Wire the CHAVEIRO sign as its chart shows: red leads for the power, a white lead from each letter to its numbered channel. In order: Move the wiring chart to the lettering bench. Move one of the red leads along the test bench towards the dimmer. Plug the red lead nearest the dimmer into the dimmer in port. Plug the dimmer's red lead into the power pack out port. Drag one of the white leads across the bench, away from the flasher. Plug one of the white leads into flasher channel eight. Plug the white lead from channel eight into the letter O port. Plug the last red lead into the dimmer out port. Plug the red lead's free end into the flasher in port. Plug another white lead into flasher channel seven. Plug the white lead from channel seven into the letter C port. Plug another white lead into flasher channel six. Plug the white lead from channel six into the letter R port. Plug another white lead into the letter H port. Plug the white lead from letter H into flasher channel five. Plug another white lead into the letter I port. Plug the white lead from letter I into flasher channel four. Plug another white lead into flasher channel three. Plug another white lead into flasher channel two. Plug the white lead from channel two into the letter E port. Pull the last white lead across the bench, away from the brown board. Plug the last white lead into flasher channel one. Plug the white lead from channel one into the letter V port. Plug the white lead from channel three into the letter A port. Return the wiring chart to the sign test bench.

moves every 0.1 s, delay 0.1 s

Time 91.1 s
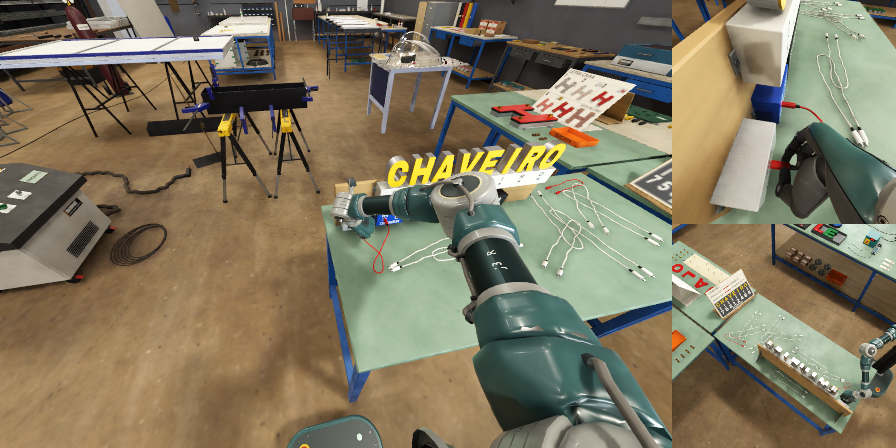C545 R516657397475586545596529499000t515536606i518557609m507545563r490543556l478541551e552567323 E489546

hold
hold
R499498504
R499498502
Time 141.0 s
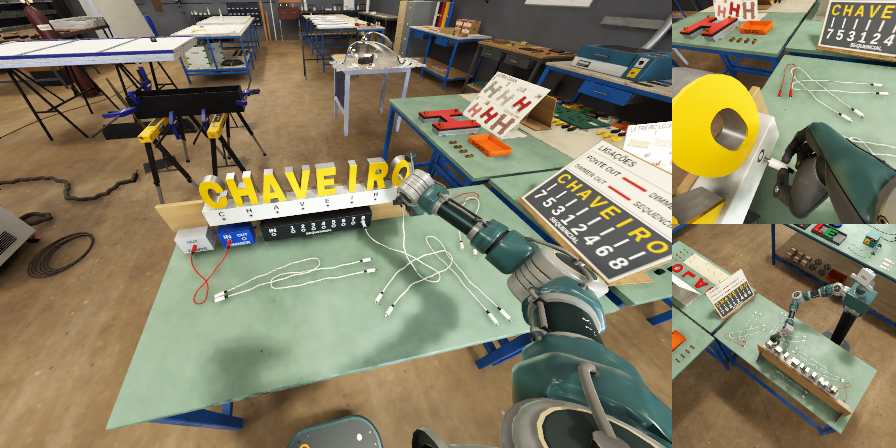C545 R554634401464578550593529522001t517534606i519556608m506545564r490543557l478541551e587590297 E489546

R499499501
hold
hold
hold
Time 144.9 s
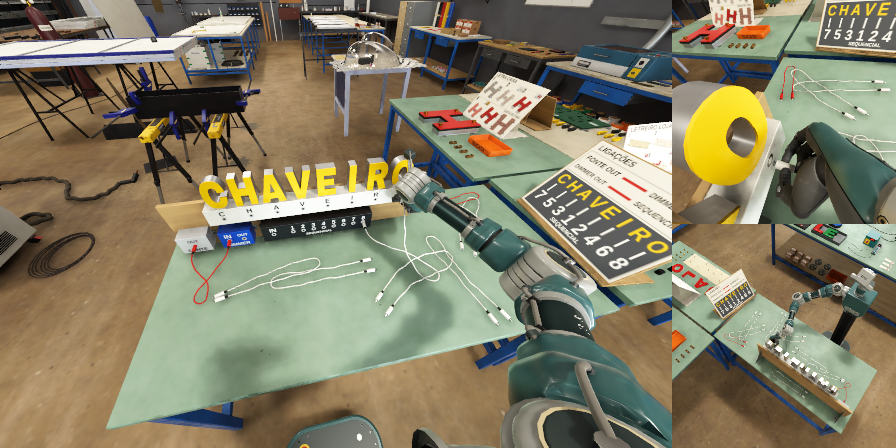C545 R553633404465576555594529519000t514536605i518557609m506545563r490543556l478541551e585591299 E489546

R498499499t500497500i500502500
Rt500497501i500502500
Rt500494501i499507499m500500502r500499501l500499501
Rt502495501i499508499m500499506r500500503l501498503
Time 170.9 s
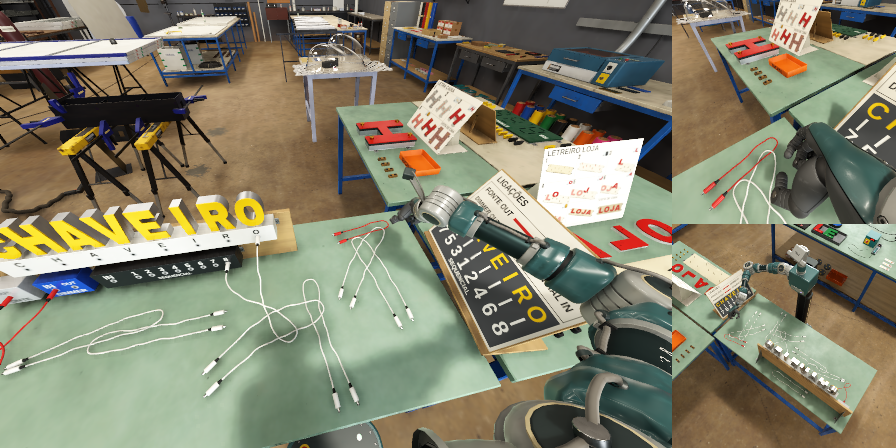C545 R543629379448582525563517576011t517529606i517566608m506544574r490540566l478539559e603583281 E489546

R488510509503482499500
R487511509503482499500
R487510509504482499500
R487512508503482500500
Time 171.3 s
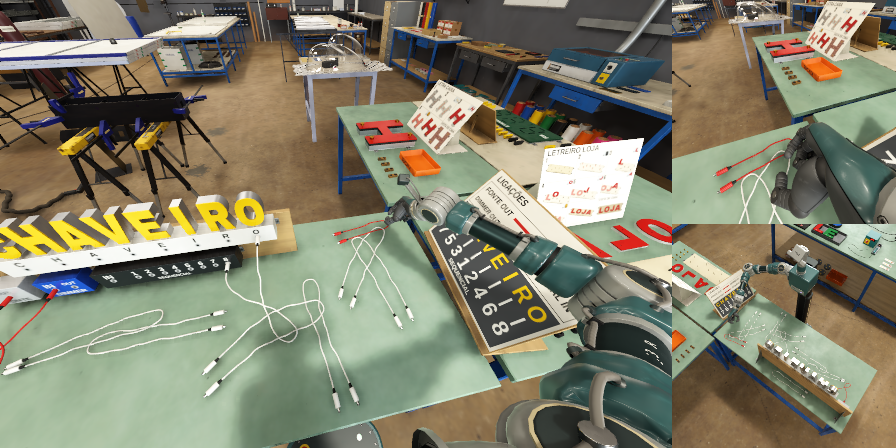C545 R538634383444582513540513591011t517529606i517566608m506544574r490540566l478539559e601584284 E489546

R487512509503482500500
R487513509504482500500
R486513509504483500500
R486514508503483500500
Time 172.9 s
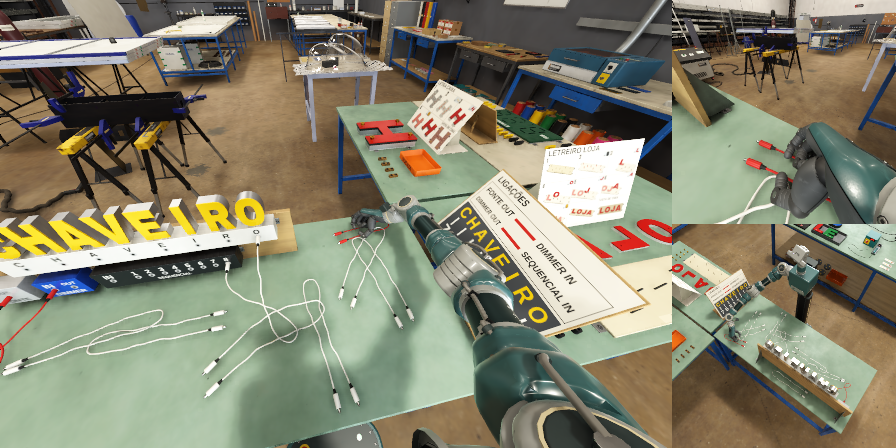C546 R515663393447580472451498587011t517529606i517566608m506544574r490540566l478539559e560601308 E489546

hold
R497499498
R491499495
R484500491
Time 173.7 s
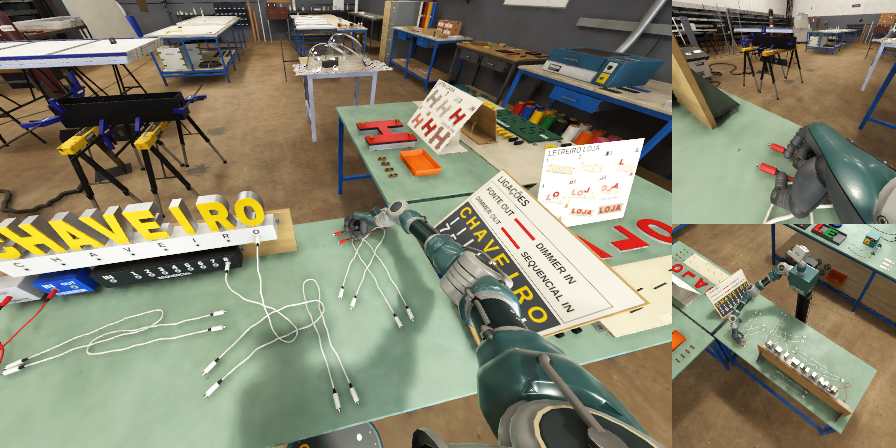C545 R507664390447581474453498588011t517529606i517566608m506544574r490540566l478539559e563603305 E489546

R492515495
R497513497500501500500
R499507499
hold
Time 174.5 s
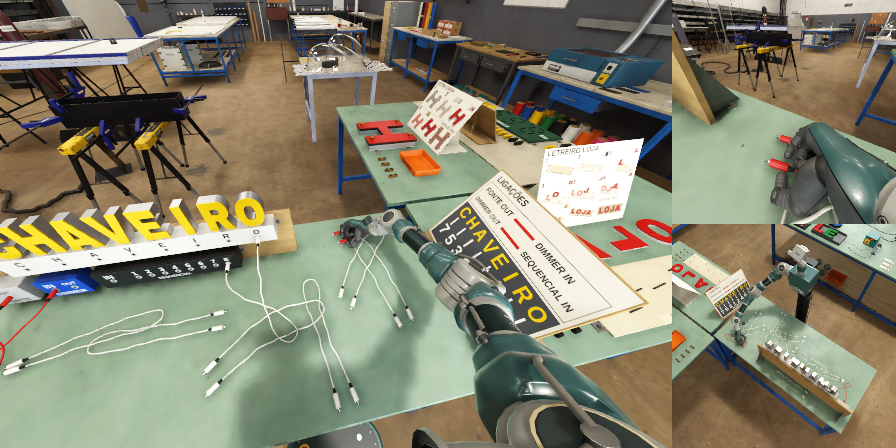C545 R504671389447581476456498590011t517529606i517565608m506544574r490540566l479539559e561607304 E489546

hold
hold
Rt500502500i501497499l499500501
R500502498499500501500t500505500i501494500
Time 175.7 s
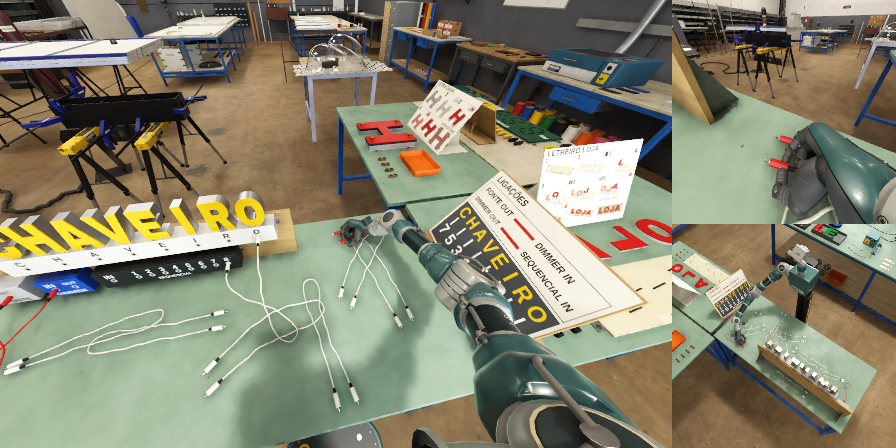C545 R503671389447581477457498590002t518534606i518557609m506544574r490540566l479539559e561607304 E489546

Rm500500497
Ri502492496m500500497r500500497l501501497
R500501497m500500497r500500497
R500497497t500508496m500500497l500500498
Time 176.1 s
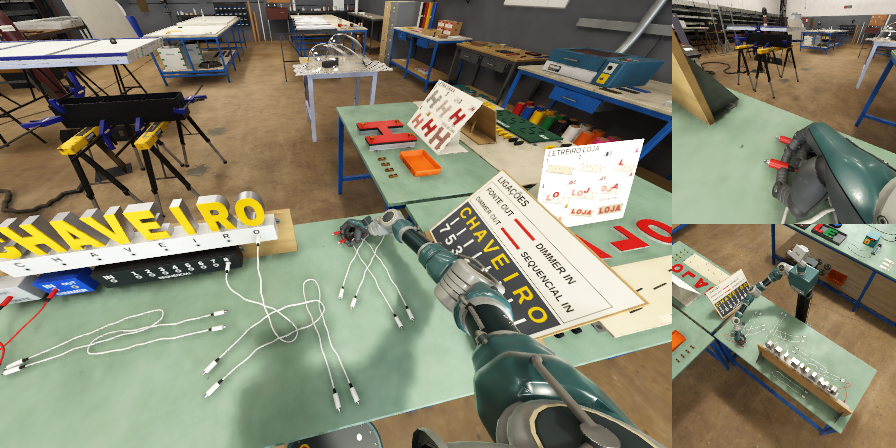C545 R503671389447581476456498590000t518534606i519556608m506544570r490540563l479539556e561607304 E489546

R500493497m500500497r500500497l500500498
R500488497t500507497i500493496m500500497l500500498
R499483498t500504498i499495497m500500497r500501497l500501498
R499477498t500503499
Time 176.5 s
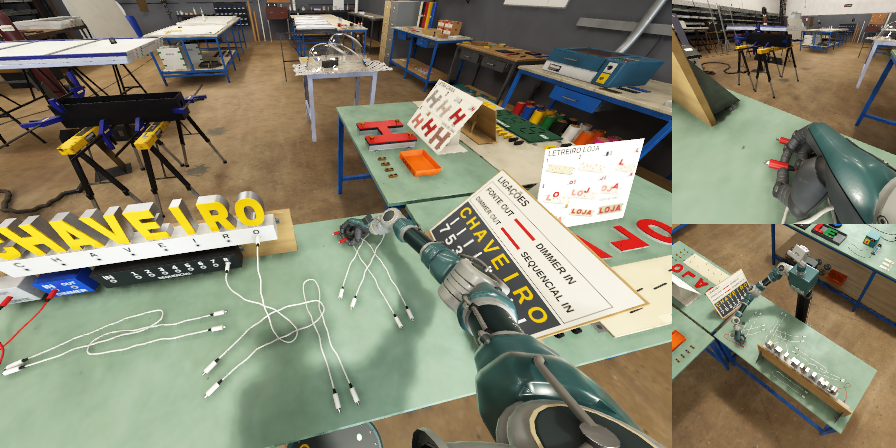C546 R504669388447581476457498590000t518534606i520556608m506544566r490540559l479540554e563606303 E489546

R499474499m500501499r500501499l500501499
R499481499i501496498r500502500
hold
hold
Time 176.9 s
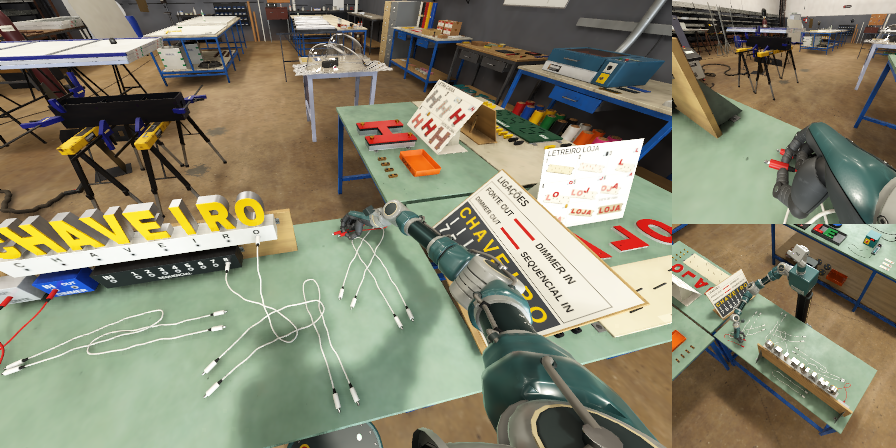C545 R503660388447581476457498590001t517534607i519556608m506545564r490541558l479541552e568603303 E489546

Rm500500501
R500498497t501505497i501495497
R505489489t501506497i501494497m501500500r500500499
R510479480m500500499r499501498e531490488
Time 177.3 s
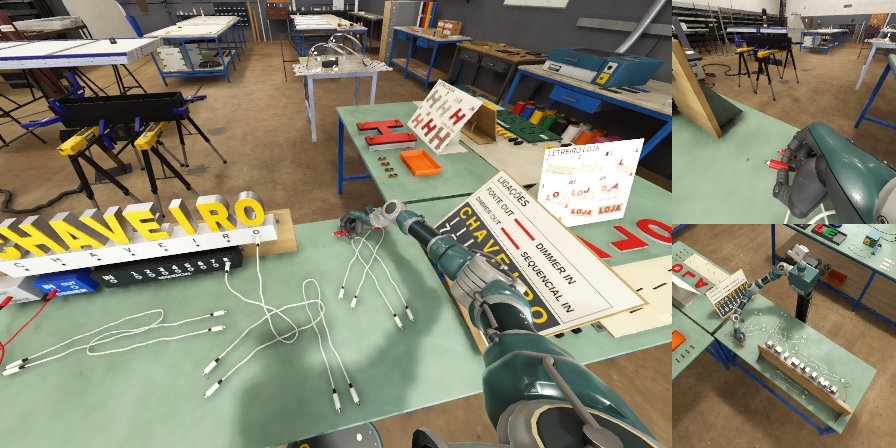C545 R503660388447581476457498590001t517534606i519556608m506545565r490542558l478541552e568603303 E489546

R514473474499501501500i501493496m500500498l500501499
R514471471498502502500t500507497i501492496
R514470470497504502500t501509496i502491495
R514470469496505503500t501510495i502490494
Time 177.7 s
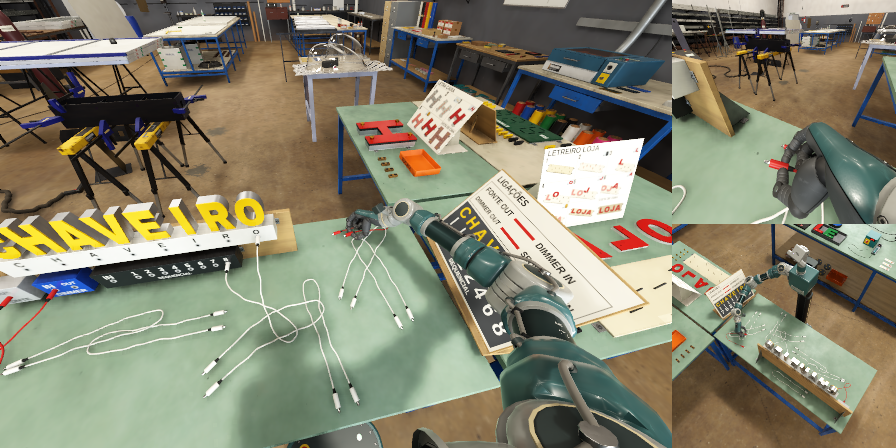C545 R509650379445580476459499591001t517534606i519555608m506545563r489543556l478542551e583598295 E489546

R515469469495506504500t501511494i502489493
R515469469495506504500t501512493i501488492
R515468471495506504500
R514468471495506504500
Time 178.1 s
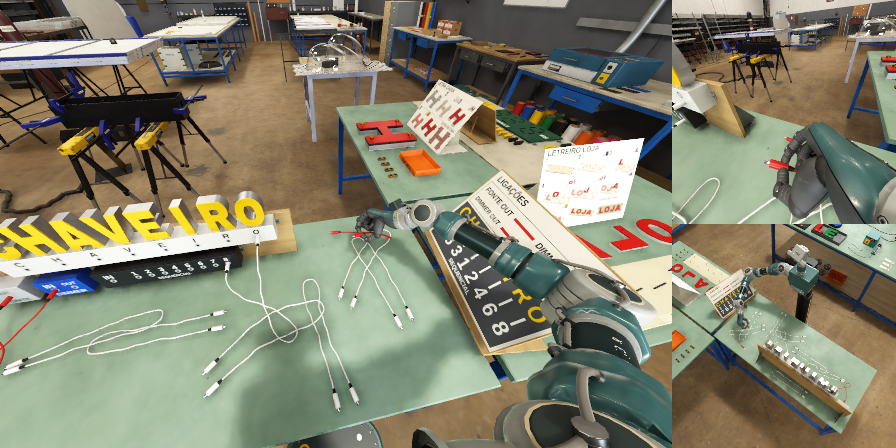C545 R515636366439576477467502594001t517534606i519555608m506545563r489543556l478542551e598589285 E489546

R512465474495507504500
R511463477495507504500
R509460481496507504500t501511495i501489494
R507458483496506505500t501511494i501489493
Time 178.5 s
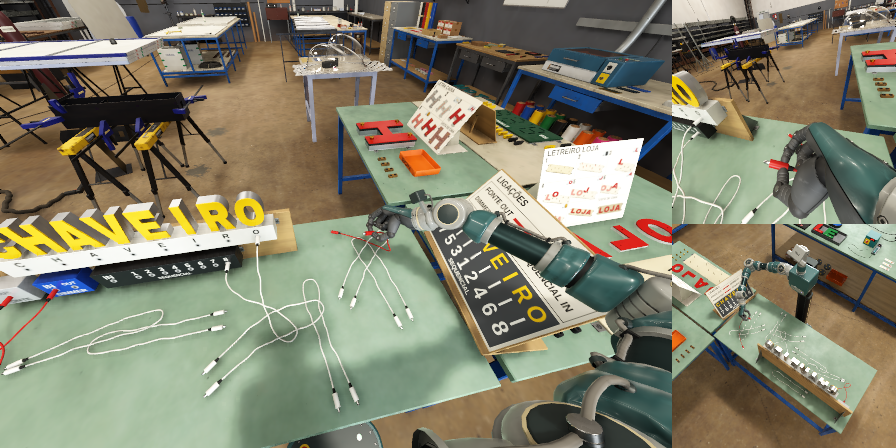C545 R521622355433571479477507597000t517534606i520555608m506545563r489543556l478542551e607578275 E489546

R506457485496506505500
R505457486496507504500t501510495i499491494
R505457486496507504500t502509496i497492495m500501499
R505457486496507505500t502507496i497493496r500500499
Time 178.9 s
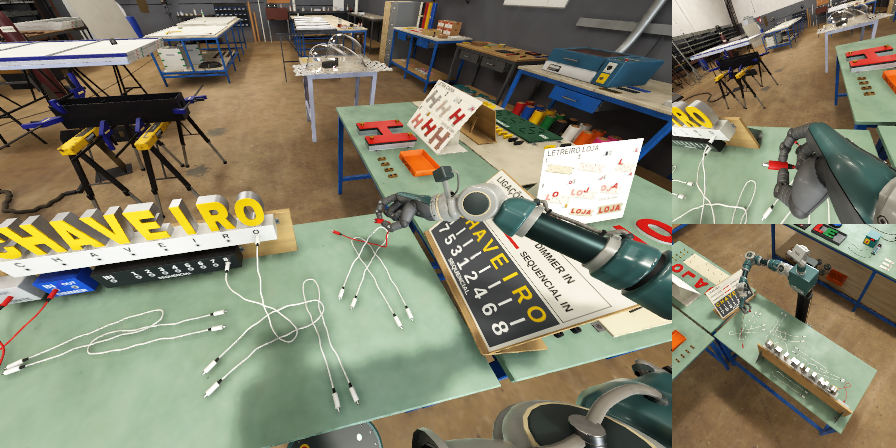C545 R524603349426565483487511599000t516534607i523555609m506545563r489543556l478542551e613566267 E489546

R506458486496507505500t502506497i501494497
R506457486497507505500
R505457486497506505500
R505458486497507505500
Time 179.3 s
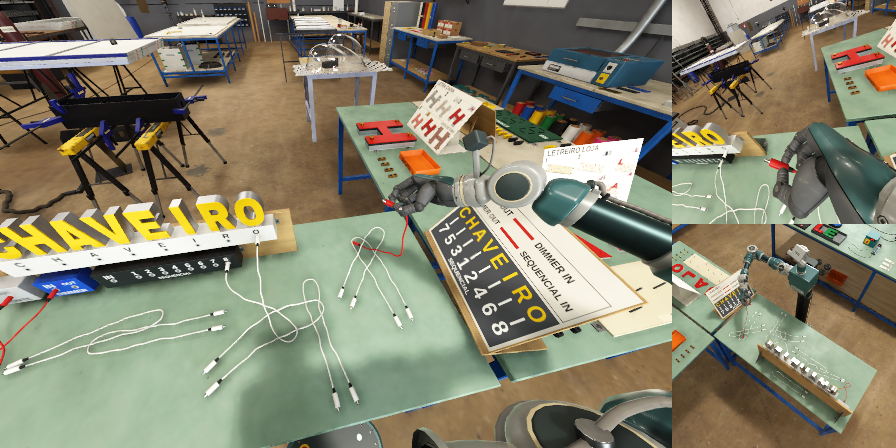C545 R526585344420559489498516599001t517534606i519555609m506546562r490543556l478542551e615556258 E489546

R505458487497507505500e503486480
R505458486497507505500
R504459487497506504500i501494496
R504462488498506504500t500506497
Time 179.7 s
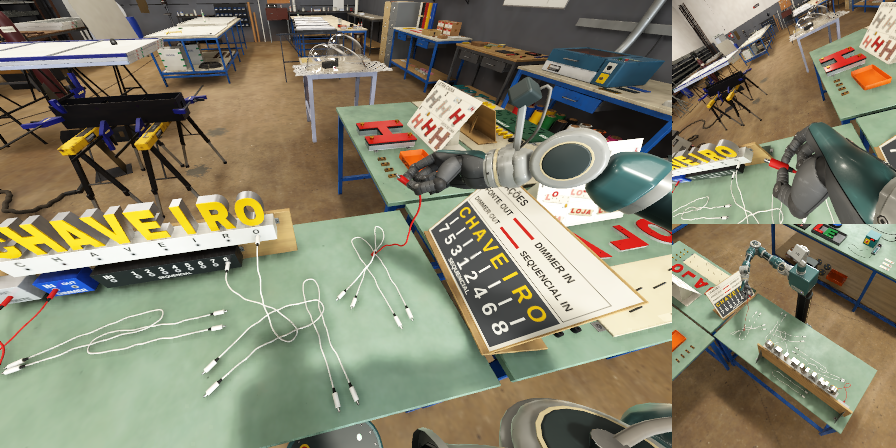C545 R529566339415552495507520598001t517534606i519555609m506546562r490543556l478542551e616549250 E489546

R504466489499504503500t500507497i501493496
R503471490t500506497i501494496
R501481494
hold
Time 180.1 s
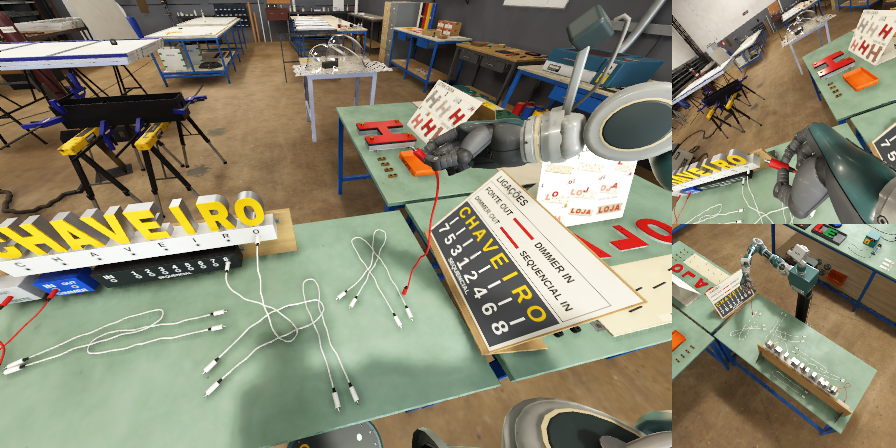C545 R531551335413549500512522597001t517534606i519555608m506546562r490543556l478542551e616547246 E489546

Ri501494497
hold
hold
hold
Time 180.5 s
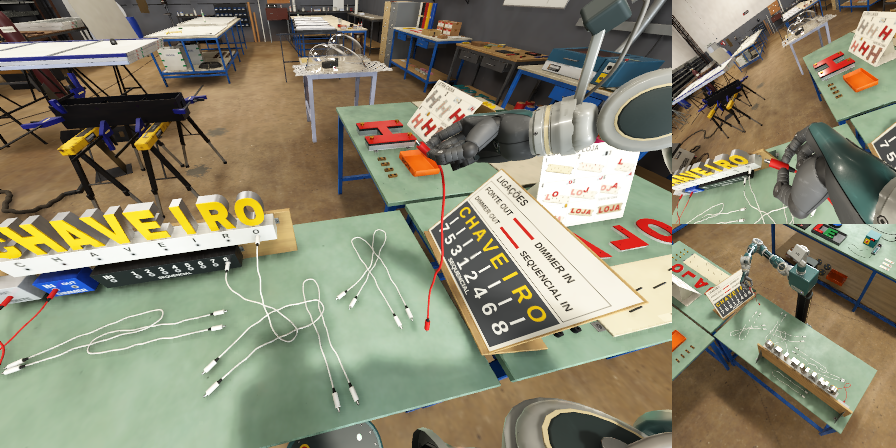C545 R531550334413549499512523597001t517535606i519556608m506546562r490543556l478542551e616547246 E489546

hold
R497500499
hold
hold
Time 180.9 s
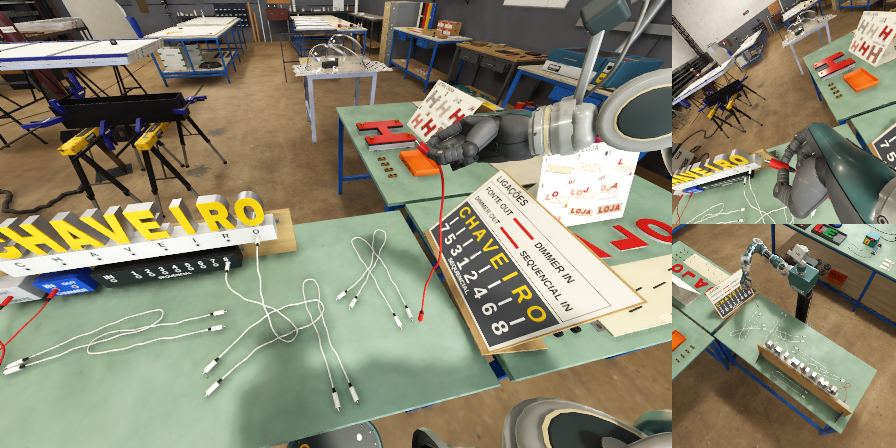C545 R531550334413549499512522597001t517535606i519556608m506546562r490543556l478542551e616547246 E489546

hold
hold
B499504500
B499510500
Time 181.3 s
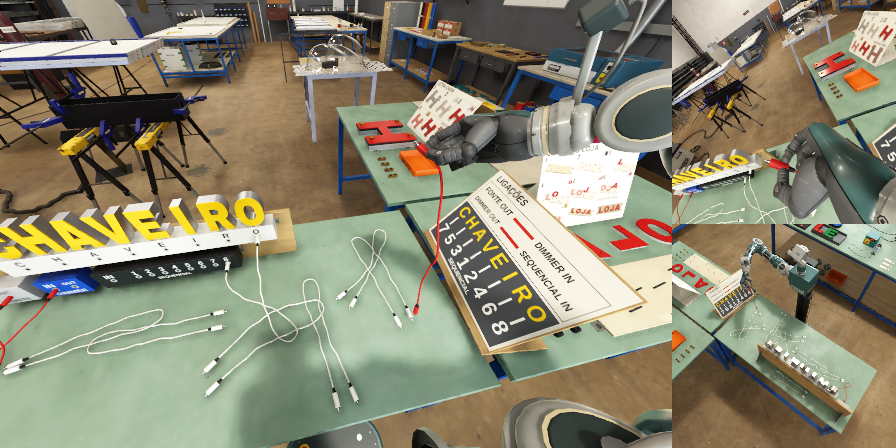C545 R531550334413549499512522597001t517535606i519556608m506546562r490543556l478542551e616547246 E489546

B498517500
B497524500
B495531500
B494537500
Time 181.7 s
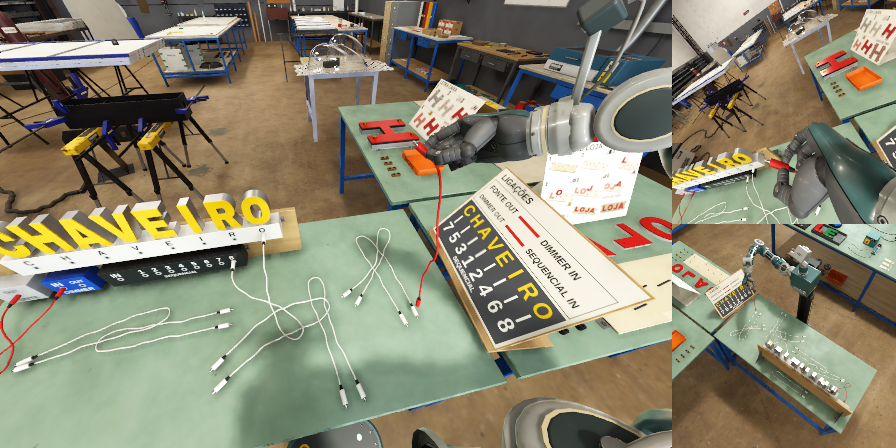C545 R530550334413549499512522597001t517535606i519556608m506546562r490543556l478542551e615547246 E489546

B494542500
B493548499
B492553499
B492557500
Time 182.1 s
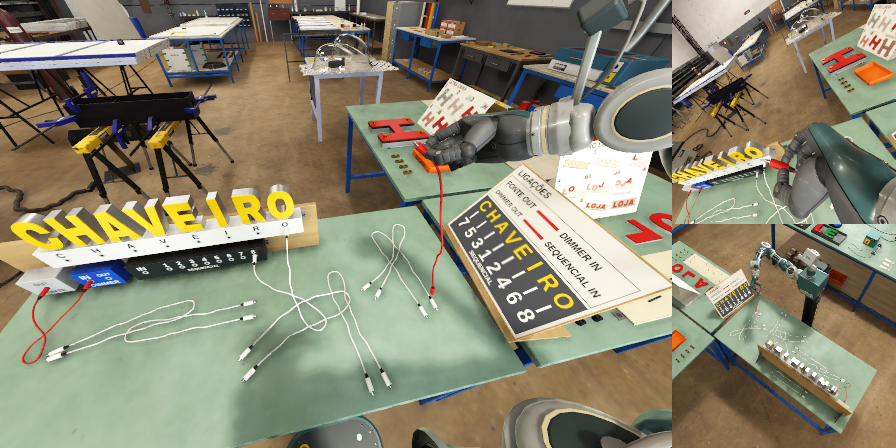C545 R531550334413549499512522597001t517535606i519556608m506546562r490543556l478542551e616547246 E489546

B491561500
B491565500
B490568500
B490570500
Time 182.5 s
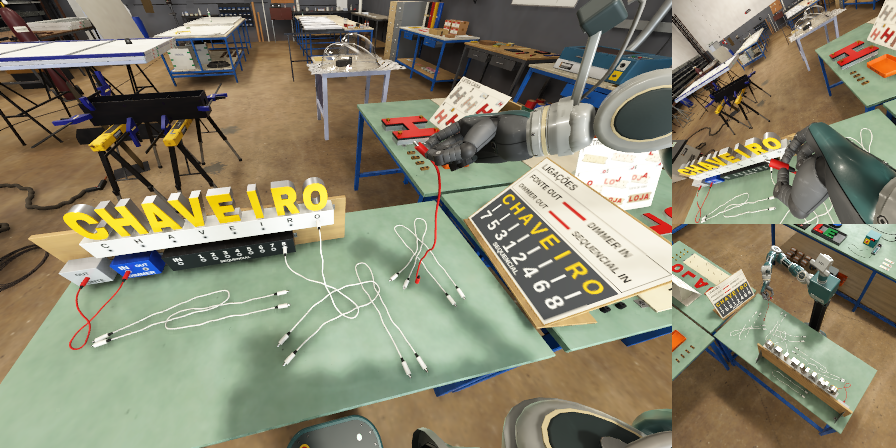C545 R531550334413549499512523597001t517535606i519556609m506546562r490543556l478542551e616547246 E489546

B490571499
B490572499
R499499499 B490573499
B490572500
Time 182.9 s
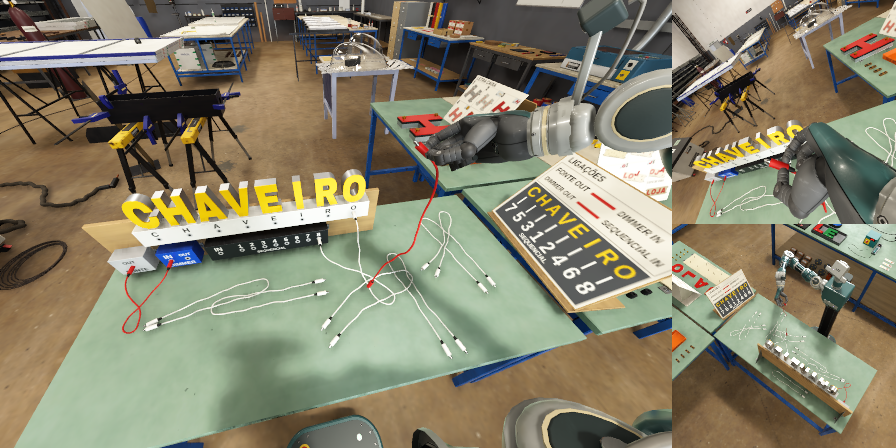C545 R531550334413549499512522597001t517535606i519556609m506546562r490543556l478542551e616547246 E489546

B490571500
B490569500
B490566500
B491563500
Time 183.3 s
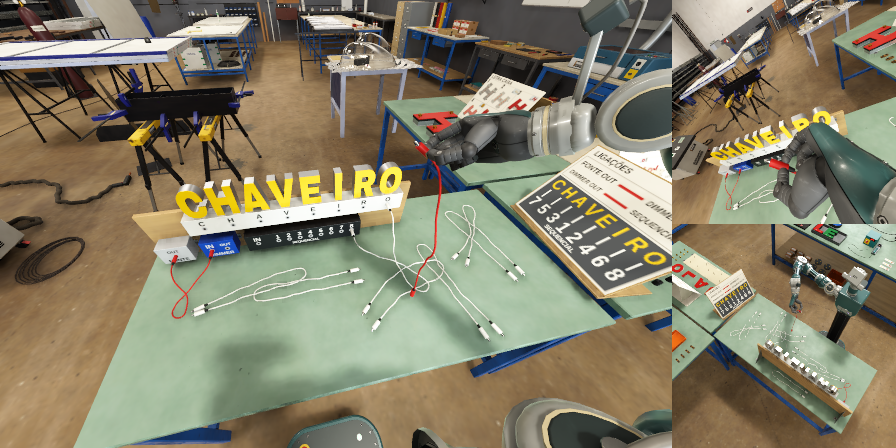C545 R531550334413549499512522597001t517535606i519556609m506546562r490543556l478542551e616547246 E489546

B491559499
B492555499
B493550500
B494545500
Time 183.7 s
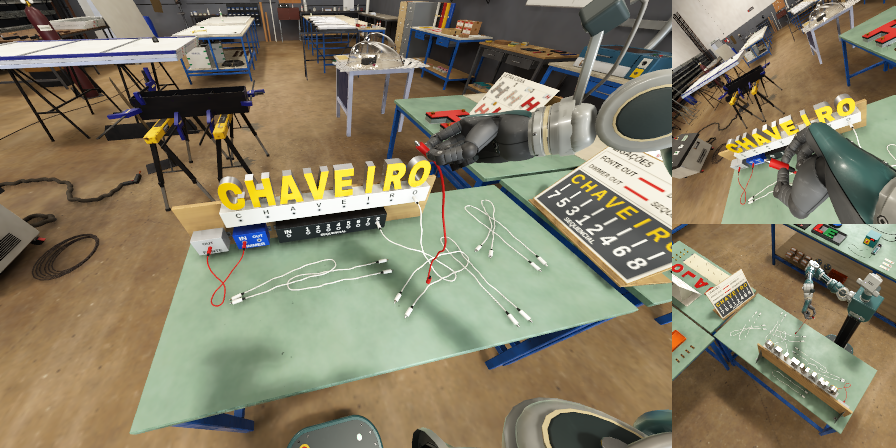C545 R531550334413549499512522597001t517535606i519556609m506546562r490543556l478542551e617547246 E489546

B494539500
B495533500
B496527500
B497521500
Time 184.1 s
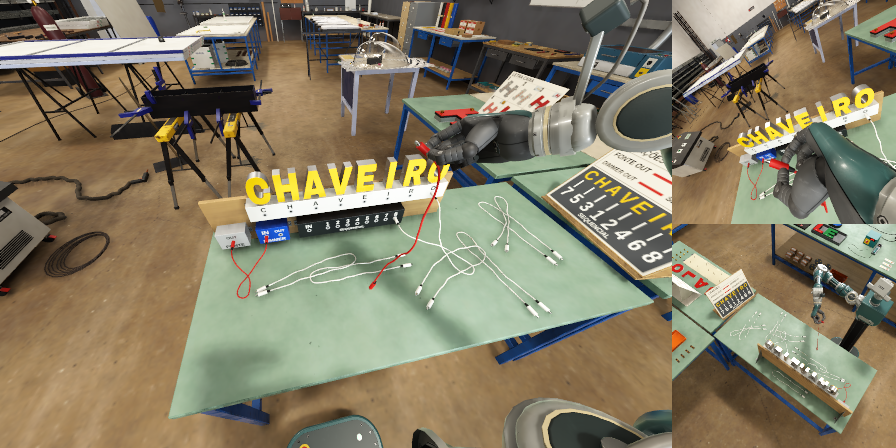C545 R531550335413549499512522597001t517535606i519556609m506546562r490543556l478542551e617547246 E489546

B498514500
hold
B500505500
B500513500
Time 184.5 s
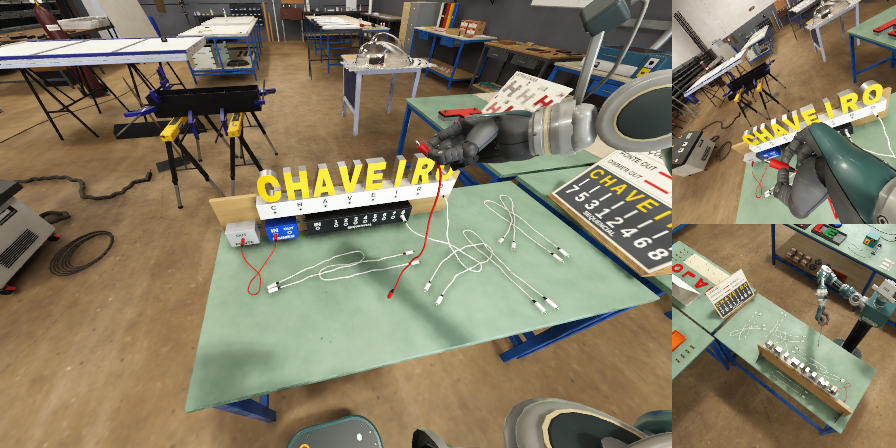C545 R532550335413549499512522597001t517535606i519556609m506546562r490543556l478542551e617547246 E489546

B500526500
B500538500
B500548501
B500556501
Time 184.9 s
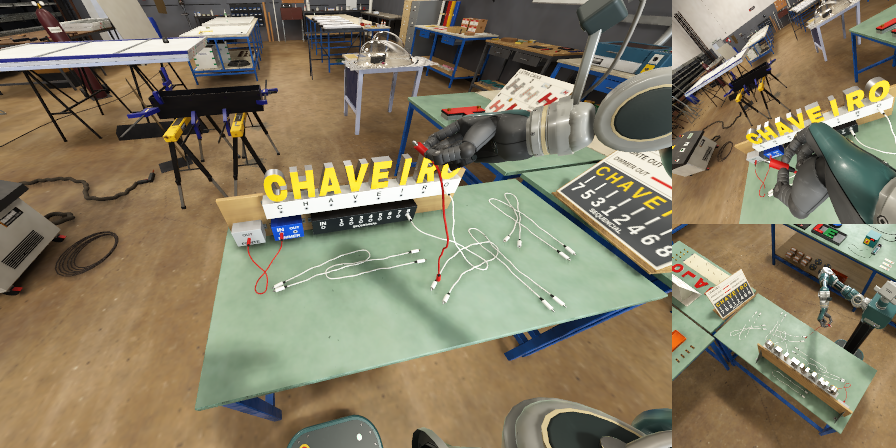C545 R530550334413549499512522597001t517535606i519556609m506546562r490543556l478542551e614547246 E489546

B500562501
B500565501
B500566501
Rt499505497 B500564501
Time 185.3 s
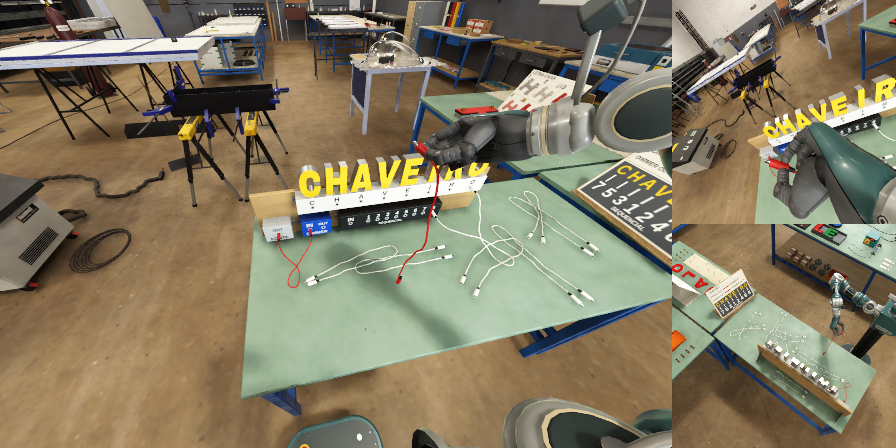C545 R531550334413549499512522597001t517535606i519556609m506546562r490543556l478542551e616547246 E489546

B500560501
B500554501
B500546500
B500537500
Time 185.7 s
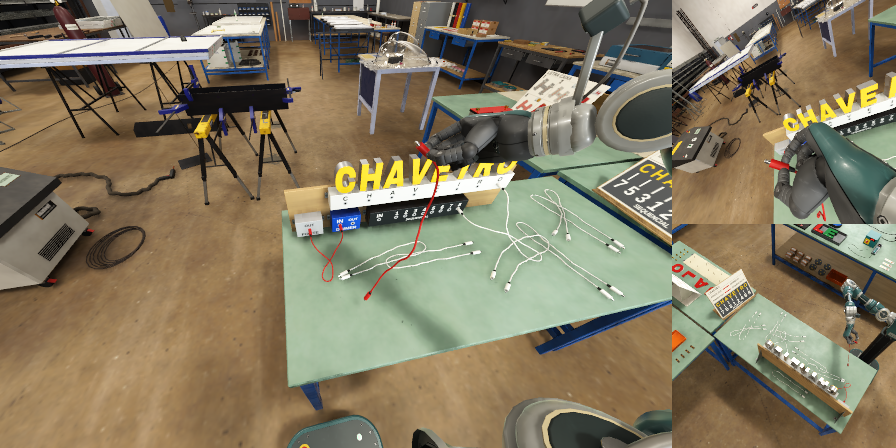C545 R531550334413549499512522597001t516535606i518556609m506546562r490543556l478542551e617547246 E489546

B500526500
B500514500
hold
hold
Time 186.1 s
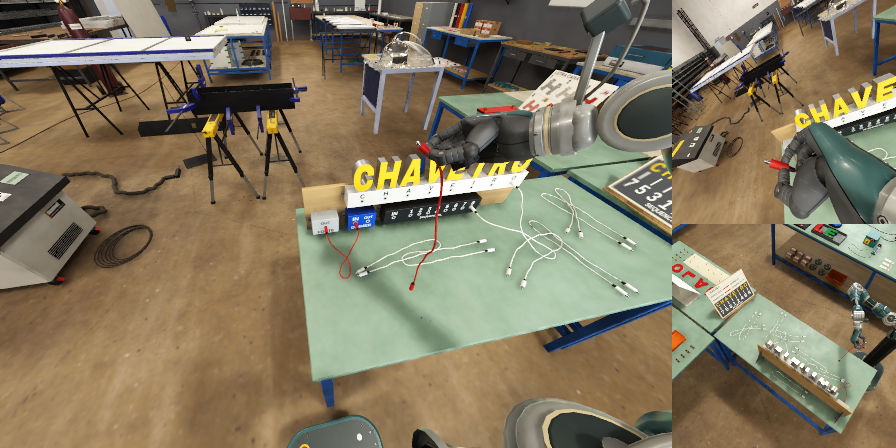C545 R532550335413549499512522597001t516535606i518556609m506546562r490543556l478542551e618547246 E489546

hold
hold
hold
hold
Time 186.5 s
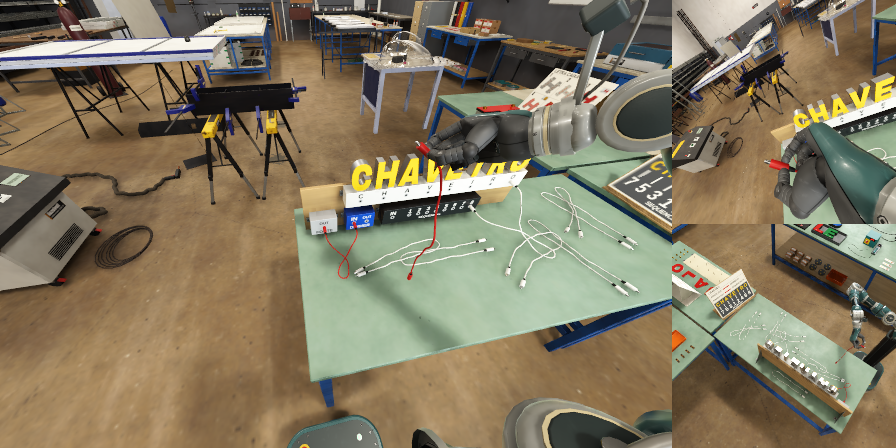C545 R531550334413549499512523597001t516535606i518556609m506546562r490543556l478542551e616547246 E489546

hold
hold
hold
hold
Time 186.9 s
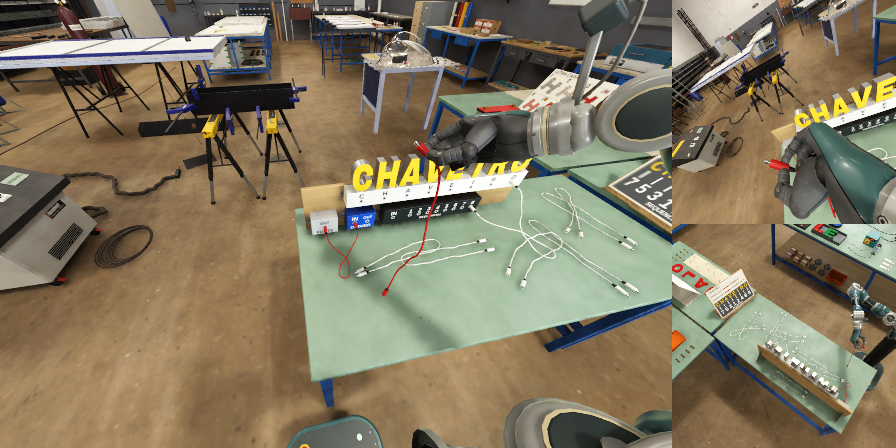C545 R531550334413549499512522597001t516535606i518556609m506546562r490543556l478542551e616547246 E489546

hold
hold
R513503494
R529506489
